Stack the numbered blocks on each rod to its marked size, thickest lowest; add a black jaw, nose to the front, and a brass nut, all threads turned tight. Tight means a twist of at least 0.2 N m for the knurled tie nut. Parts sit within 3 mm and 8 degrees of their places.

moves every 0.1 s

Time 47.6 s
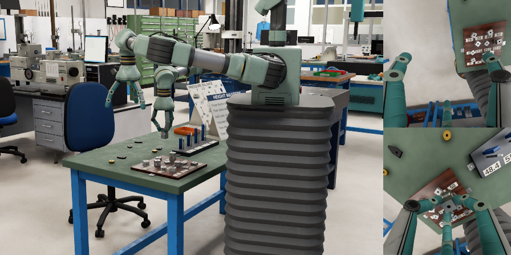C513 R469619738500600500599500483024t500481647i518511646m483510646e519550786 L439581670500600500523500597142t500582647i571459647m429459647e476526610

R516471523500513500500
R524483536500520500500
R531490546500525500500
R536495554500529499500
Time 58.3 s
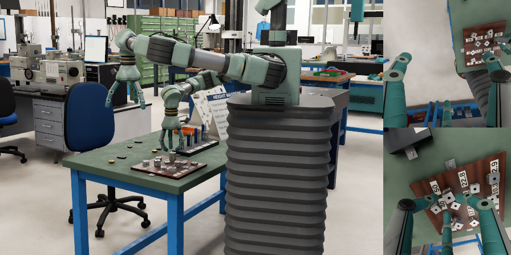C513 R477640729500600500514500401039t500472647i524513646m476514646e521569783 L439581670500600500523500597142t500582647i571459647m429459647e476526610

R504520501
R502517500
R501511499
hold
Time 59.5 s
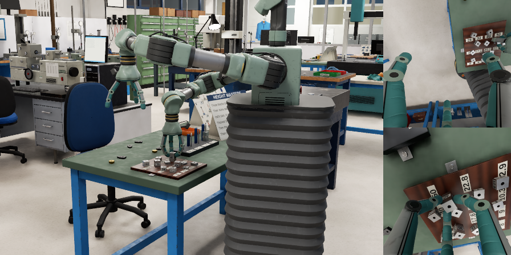C513 R478647729500600500514500401027t500481648i520511647m481511647e522573783 L439580670500600500523500597142t500582647i571459647m429459647e476526610

Rt500506496i491495496m508495496
Rt500509495i487492494m512492494
Rt500508496i490494495m509494495
hold
hold
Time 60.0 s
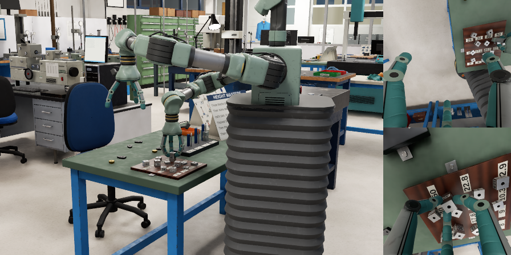C513 R478647729500600500514500401025t500481646i518510646m481511646e522573782 L439581670500600500523500597142t500582647i571459647m429459647e476526610

R501491500t500507497
R501482500
R500469500
R501459499
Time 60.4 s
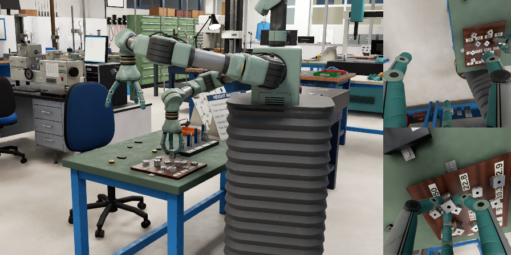C513 R478643729500600500514500401025t500482646i518510646m481511646e521570783 L439581670500600500523500597142t500582647i571459647m429459647e476526610

R501452499
R502448500t500509496i489495495m511493495
R503449503t500510495i487494494m513492494
R504454507
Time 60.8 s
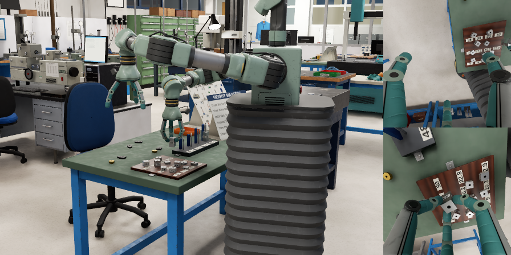C513 R478628729500600500514500401024t500482646i518510646m481511646e520561785 L439581670500600500523500597142t500582647i571459647m429459647e476526610

R508464516500501500500
R512474526500502500500
R518484539500503500500m513491493
R523491549500504500500
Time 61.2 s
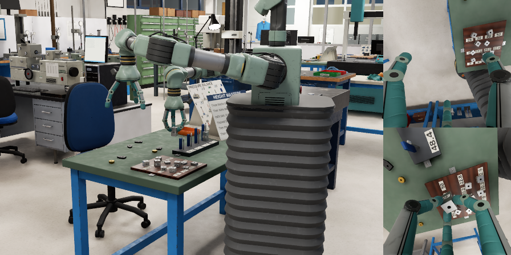C513 R480619735500600500513500401024t500482646i518510646m481511646e525555792 L438581670500600500523500597142t500582647i571459647m429459647e476526610

R527496557500505500500
R529498562500505500500
R530498564500505500500
R530498564500505500500e554491534
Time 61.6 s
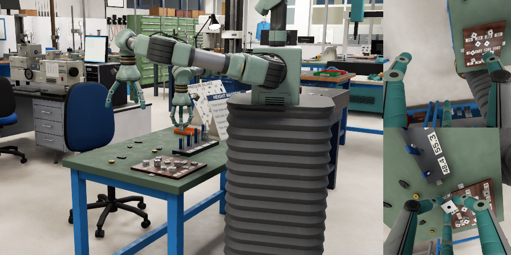C513 R489618756500600500507500400024t500482646i518510646m481511646e540554805 L439580670500600500523500597142t500582647i571459647m429459647e476526610

R529497564500505500500
R529497563501505499500
R529497563501505499500
R529497562501505500500
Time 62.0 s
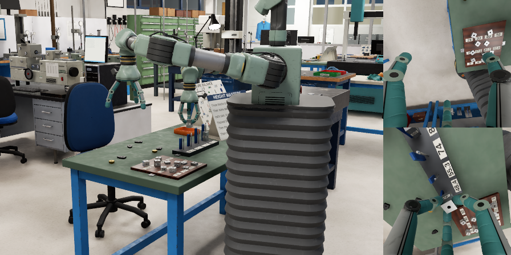C513 R499618776500600500502500400024t500482646i518510646m481511646e558551814 L439580670500600500523500597142t500582647i571459647m429459647e476526610

R527497558500505500500
R525498552500505500500t500509496i486494493
R521499544500504500500
R517501535501503500500
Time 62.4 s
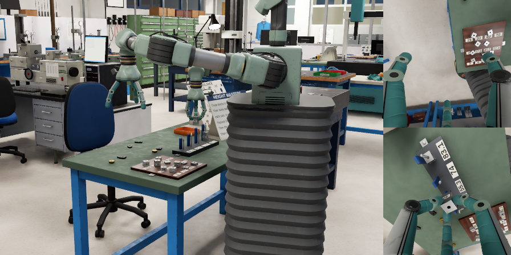C513 R507618794500600500496500400024t500482646i517510646m481511646e573549818 L439580670500600500523500597142t500582647i571459647m429459647e476526610

R512505524501502500500
R508507515
R504506507
hold
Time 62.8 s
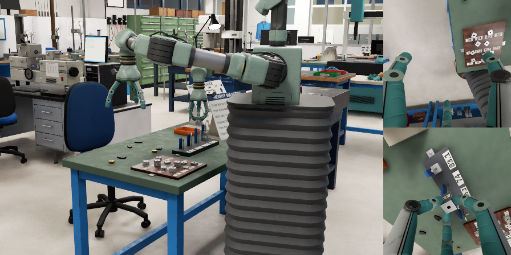C513 R510620801500600500495500400024t500482646i517510646m481511646e577550818 L439581670500600500523500597142t500582647i571459647m429459647e476526610

hold
hold
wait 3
R501498497
hold
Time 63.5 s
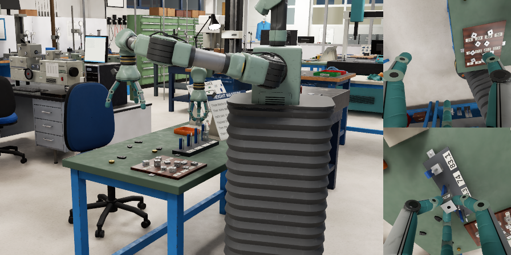C513 R510621801500600500494500400024t500482646i517510646m481511646e577550818 L439580670500600500523500597142t500582647i571459647m429459647e476526610

hold
hold
Ri487494494m514492493
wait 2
R501500498499502500500
R501502498499504500500
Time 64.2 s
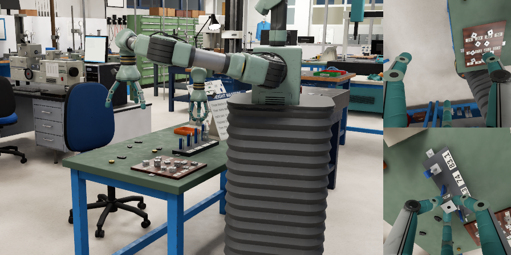C513 R510621801500600500494500400024t500482646i517510646m481511646e577550818 L439580670500600500523500597142t500582647i571459647m429459647e476526610

R501504498
R501505499
R501504499
R501504499
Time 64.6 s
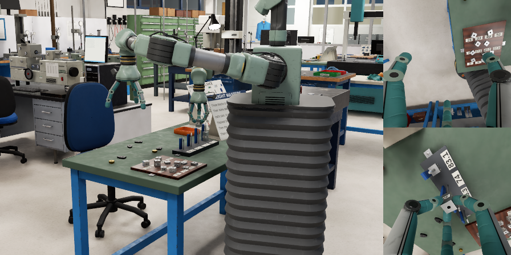C513 R510623801500600499491499400024t500482646i517510646m481511646e577551818 L439580670500600500523500597142t500582647i571459647m429459647e476526610

hold
hold
hold
hold
R501506499 L503498491
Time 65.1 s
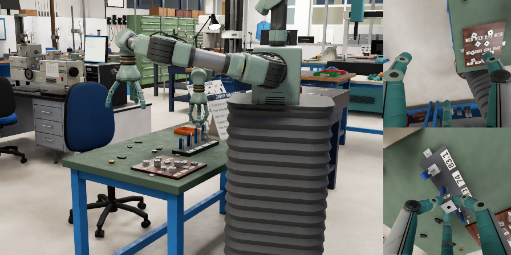C513 R510624801500600499491499400024t500482646i517510646m481511646e577551818 L439580670500600500523500597142t500582647i571459647m429459647e476526610

R501515499 L506498482
R501524499 L510499468
R501529498 L513499457
R501532498 L516499445
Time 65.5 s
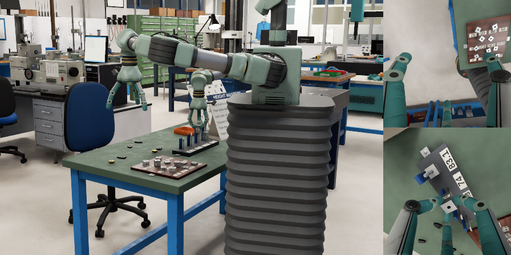C513 R510632801500600499491499400024t500482646i517510646m481511646e576554818 L441580661500600500523500597142t500582647i571459647m429459647e477526602

R501533498 L518499437
R501531499500500501500 L520499432
R501526499 L520499429
R501519499 L521499429
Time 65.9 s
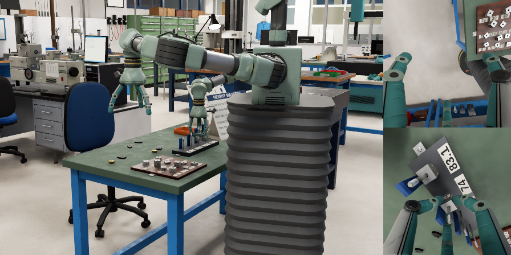C513 R510642801500600499491499400024t500482646i517510646m481511646e575558817 L447580639500600500523500597142t500582647i571459647m429459647e484527582

R501513498t499506498i490496496m511494495 L521499429
R501507499t500502500i497499499m504498499 L521499429
R501502499t500499500i501500500m499500500 L521499430
R501492499t500498500i502501500m498501500 L520499434
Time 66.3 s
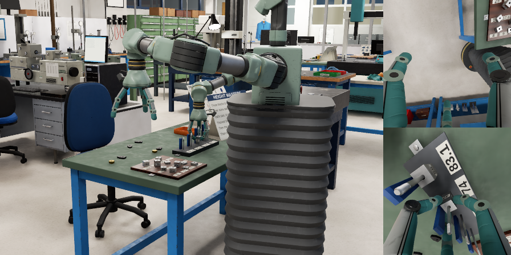C513 R510645800500600499491499400027t500480647i519511646m480512647e574560817 L453580617500600500523500597142t500582647i571459647m429459647e496528564

R501482499t500497499i503502499m497502499e498491501 L518499440
R501470500t500496499i503502499m497502499 L515499449
R501461500t500494500i504502500m496502500 L513499457
R500455499501500500500m498501501 L510499468
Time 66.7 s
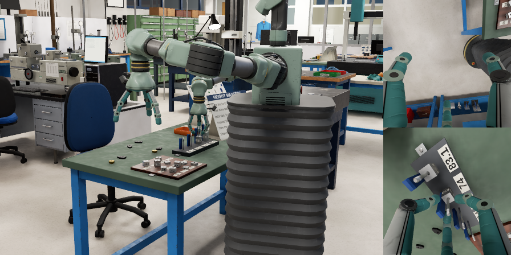C513 R510636800499600499491499400036t500475646i522513646m477514646e575556818 L458580601500600500524500597142t500582647i571459647m429459647e507530553

R499454497i502501501 L507499477
R497460492 L505499486
R493469484t500499500
R488482473500501499500
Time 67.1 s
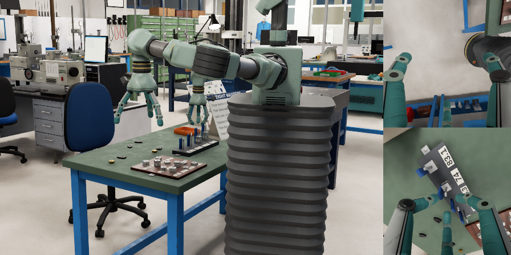C513 R508624797499600500491500400039t500473646i524514646m476514647e576552818 L459580596500600500523500597142t500582647i571459647m429459647e511531549

R482493462
R477501452500502500500
R473506445500503500500
R471508440e446510481
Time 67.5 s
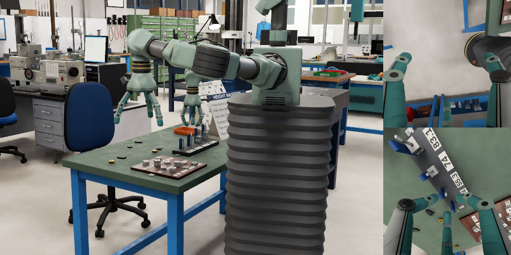C513 R502624785500600500489500401039t500473646i524514647m476514647e564554815 L459581596500600500523500597142t500582647i571459647m429459647e511531549

R471509437500503500500
R471509437
R470509436500503500500
R470509437
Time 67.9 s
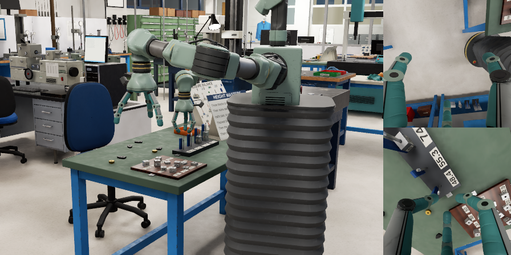C513 R490628762500600501486501401039t500473646i524514647m476514647e547557808 L459581596500600500523500597142t500582647i571459647m429459647e511531549

R470508436499503501500
R470508437
R470509437500503501500
R470509437500502500500
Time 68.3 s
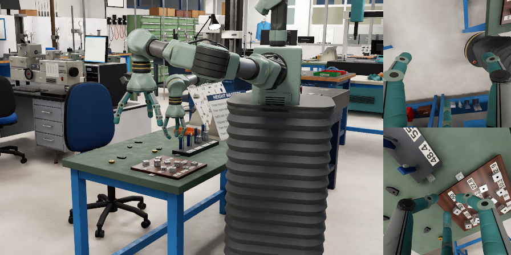C513 R480631742500600500483500401039t500473646i524514647m476514647e530562795 L459581596500600500523500597142t500582647i571459647m429459647e511531549

R470509437500502500500
R471509438500502500500
R472509439500503501500
R474508443
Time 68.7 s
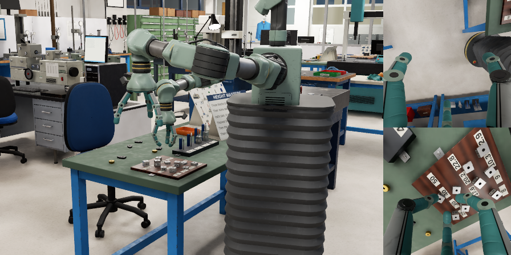C513 R470634722501600501480501402039t500473646i524514647m476514647e516566778 L459581596500600500523500597142t500582647i571459647m429459647e511531549

R476507448499502501500
R480507457
R484508466499502500500
R489510477
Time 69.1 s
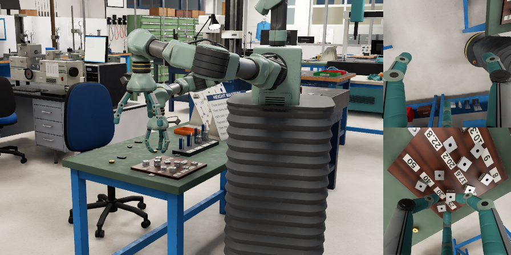C513 R463637708501600500478500402039t500473646i524514647m476514647e509569763 L459581596500600500523500597142t500582647i571459647m429459647e511531549

R494510486500501501500
R498508494
hold
hold
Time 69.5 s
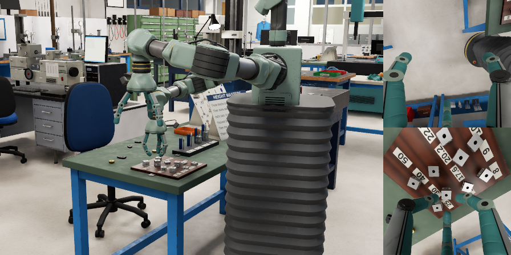C513 R462640706500600500478500402039t500473646i524514647m476514647e508571759 L459581596500600500523500597142t500582647i571459647m429459647e511531549

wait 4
L502498501
R502499503 L502497501
hold
L502497501
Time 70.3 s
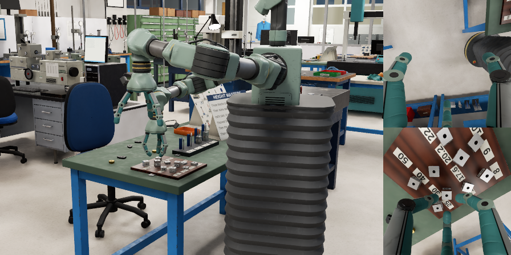C513 R462640706500600500478500402039t500473646i524514647m476514647e508571759 L459580596500600500523500597142t500582647i571459647m429459647e511531549

hold
hold
R504505501500501500500 L502498501
R507511502
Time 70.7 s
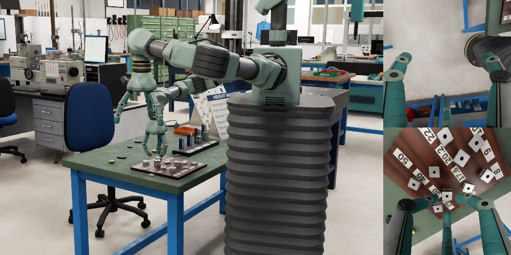C513 R462640706500600500478500403039t500473646i524514647m476514647e508571760 L459580596500600500523500597142t500582647i571459647m429459647e511531549

R508517503
R506520502500501500500
R504520501
R502517501
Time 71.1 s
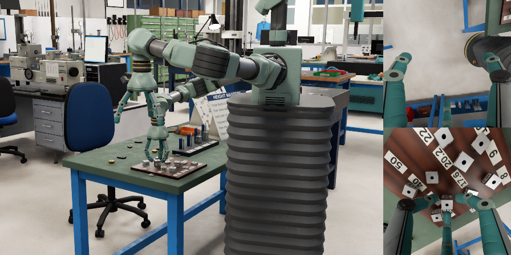C513 R464647707500600500477500403039t500473646i524514647m476514647e509575760 L459580596500600500523500597142t500582647i571459647m429459647e511531549

R501511501
hold
hold
Rt500504500i497498500m504498500
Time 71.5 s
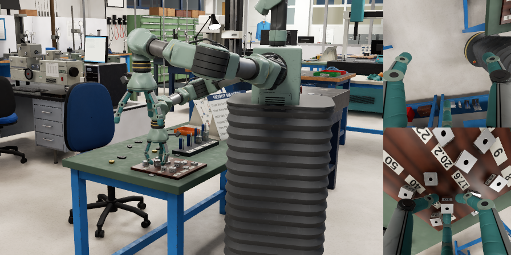C513 R464650707500600500476500403039t500473646i524514647m476514647e510577759 L459580596500600500523500597142t500582647i571459647m429459647e511531549

Rt500505500i496498500m504497500
Ri496498500m504497500
Rt500505500i496498500m504497500
Rt500505500i496498500m505498500
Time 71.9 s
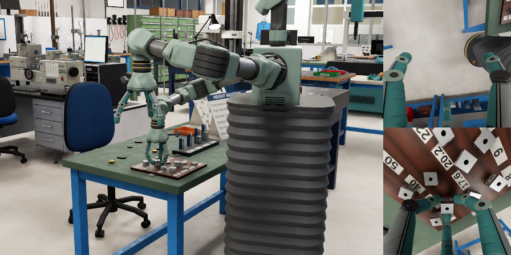C513 R464650707500600500476500403028t500479647i519511647m480511647e510577759 L459580596500600500523500597142t500582647i571459647m429459647e511531549

Rt500505500i496497500m501500500
Rt500501499i499499499m502499499
Rt500504498i495497497m506496497
Rt500506497i492495496m510494495
Rm509494496
R502498500
Rm508495497
hold
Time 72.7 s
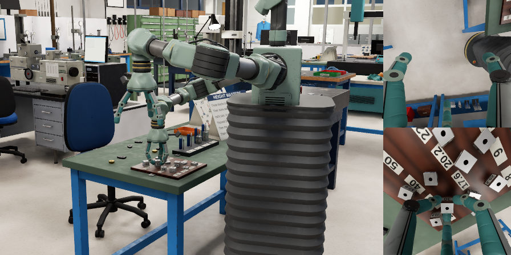C513 R464650707500600500476500403025t500480646i518510646m482510646e510577759 L459580596500600500523500597142t500582647i571459647m429459647e511531549

hold
R501490501
R501481502500499500500
R503470505500496500500
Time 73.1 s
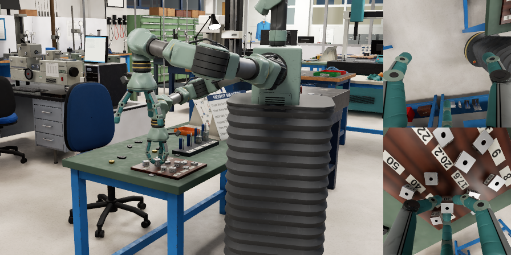C513 R464649707500600500476500403025t500480646i518510646m482510647e510576760 L459580596500600500523500597142t500582647i571459647m429459647e511531549

R506465510500492500500
R510468520500484500500t500507497i492495496m509495496
R515475531500476500500t500508497i490495496m510494496
R520482542500466500500t500509496i489494495m511493494
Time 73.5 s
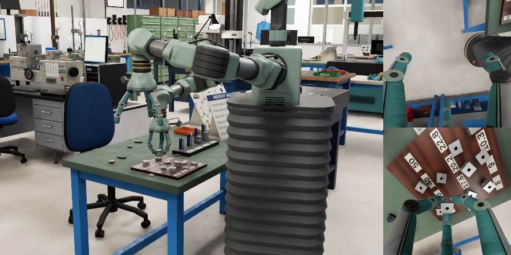C513 R466638712500600500491500400025t500480646i518510646m482510647e510569766 L459580596500600500523500597142t500582647i571459647m429459647e511531549

R524486550500459500500
R527488556500454500500
R528488559500452499500m510494495
R529488560500451499500
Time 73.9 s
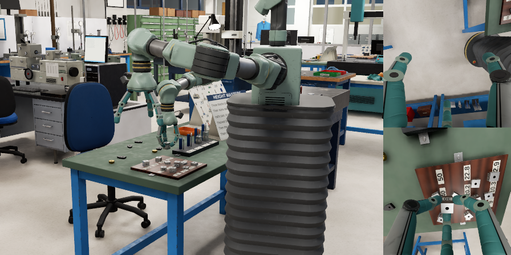C513 R474634729499600500538501407024t500480646i518511646m482510646e518562782 L459580596500600500523500597142t500582647i571459647m429459647e511531549

R529488560500450499500
R529488560500450500500
R528488560500450500500
R528488561500450500500
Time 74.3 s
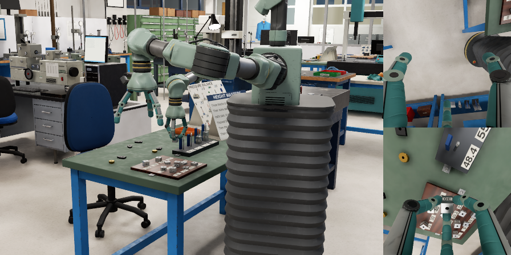C513 R482631748499600500581501441024t500480646i517511646m482509646e530554797 L459580596500600500523500597142t500582647i571459647m429459647e511531549

R529488561500450499500i490492495m511495495
R529489560500450499500
R528489559500450499500
R526489555500453500500
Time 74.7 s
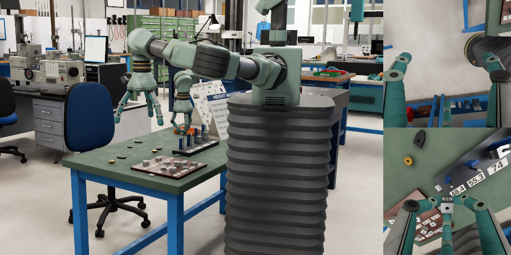C513 R490628765500600500599500485024t500480646i518510646m483510646e545547808 L459580596500600500523500597142t500582647i571459647m429459647e511531549

R524490550500458500500e539483518
R521492542500464500500
R517496535500471500500
R512501524500479500500
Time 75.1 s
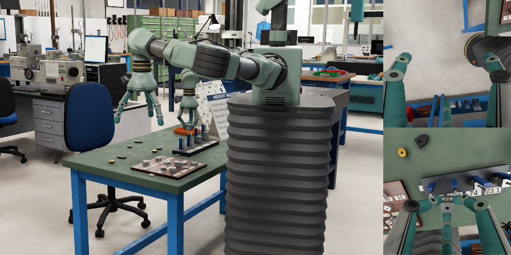C513 R498625782500600500594500534024t500480646i518510646m483510646e557543813 L459580596500600500523500597142t500582647i571459647m429459647e511531549

R508506516500486500500
hold
R503503503
hold
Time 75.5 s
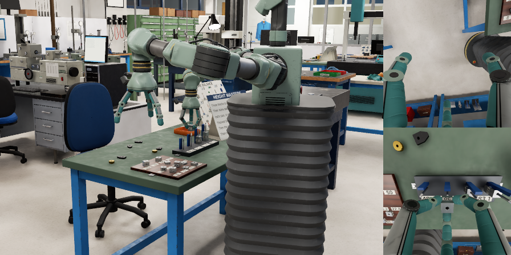C513 R500627786500600500589500545024t500480646i518510646m483510646e560543814 L459580596500600500523500597142t500582647i571459647m429459647e511531549

hold
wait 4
R500499499
hold
hold
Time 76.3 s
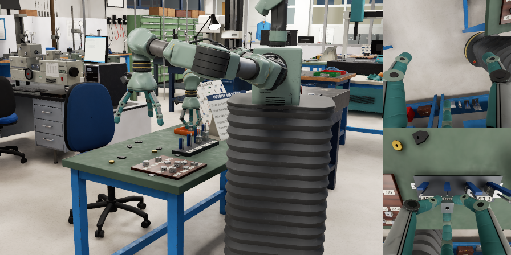C513 R500628786500600500589500545024t500480646i518510646m483510646e560543814 L459580596500600500523500597142t500582647i571459647m429459647e511531549

hold
hold
R502501500501499500500
R502504500501499501500
R502505500
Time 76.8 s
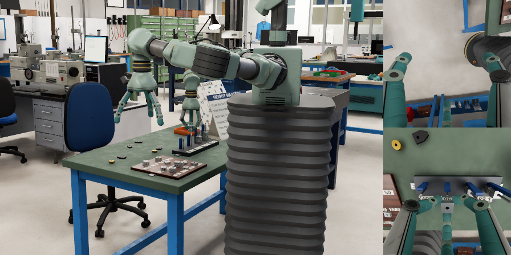C513 R500629785500600500589500545024t500480646i518510646m483510646e559544814 L459580596500600500523500597142t500582647i571459647m429459647e511531549

R501505500
R501504500
R501504500
hold
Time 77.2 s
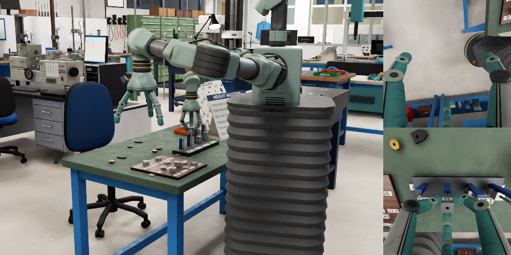C513 R500631786499600501589500546024t500480646i518510646m483510646e559545814 L459580596500600500523500597142t500582647i571459647m429459647e511531549

hold
hold
hold
R501505499
R501512499
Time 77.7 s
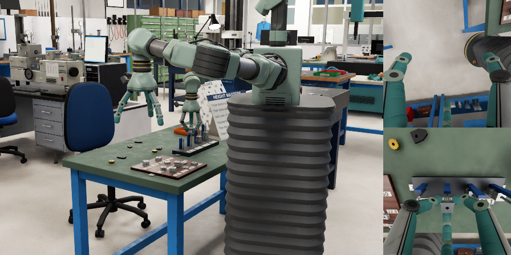C513 R500632785499600501589500545024t500480646i518510646m483510646e559545814 L459580596500600500523500597142t500582647i571459647m429459647e511531549

R501520500
R501525500
R501527500i489492494m509495496
R501527500
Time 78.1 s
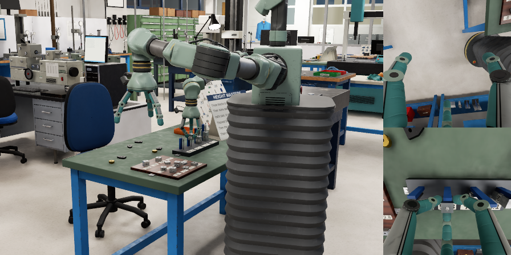C513 R500640785500600501589500545024t500480646i518510646m483510646e557549813 L459580596500600500523500597142t500582647i571459647m429459647e511531549

R501523500
R502519500
R501514500
R502510500t500506498i492494496m507496497
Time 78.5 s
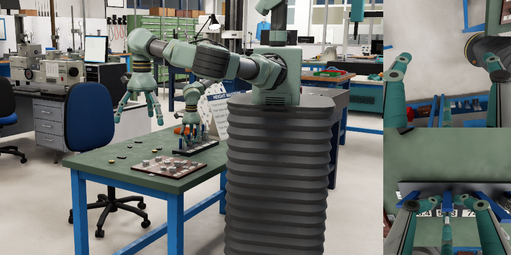C513 R500647786499600501589500546024t500480646i518510646m482510646e556553813 L459580596500600500523500597142t500582647i571459647m429459647e511531549

Rt500502499i497498499m502499499
Rt500499500i501500500m499500500
Rt500498500i502501500m498501500
R501499500t500497500i503502500m497502500
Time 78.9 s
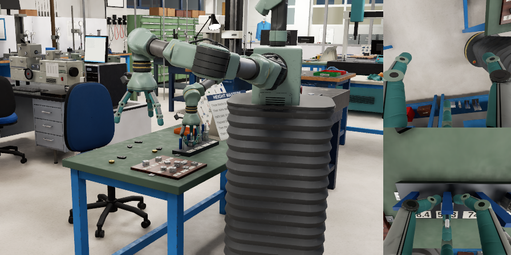C513 R500648785499600501589500546028t500478647i520511647m481510647e556554812 L459580596500600500523500597142t500582647i571459647m429459647e511531549

Rt500496500i503502500m496502500
Rt500495500i504502500m496503500
hold
hold
Rm499501500
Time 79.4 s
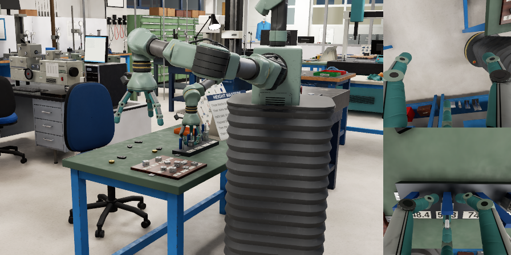C513 R500648786499600501589500546038t500473647i524513647m477513647e556554812 L459580596500600500523500597142t500582647i571459647m429459647e511531549

R501497500
R501491500
R501481500
R501468499
